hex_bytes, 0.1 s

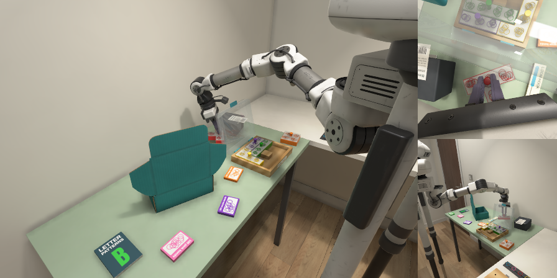R 37 504 956, 38 93 -4, -13 1 -99, 15. Base. Camera 599, -1 50 87, 100 2 0

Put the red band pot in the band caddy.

8028007F7800800800FF0800800800
